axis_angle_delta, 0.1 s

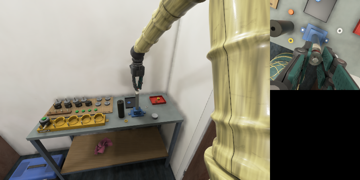R 730 -330 259, 1 0 -100, -15 -99 0, 21. Head -25 31. Camera 131 -38 619, 78 -36 -51, -42 -91 0

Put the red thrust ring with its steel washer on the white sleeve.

position: 0.0 0.0 -1.8; gripper: 1.3
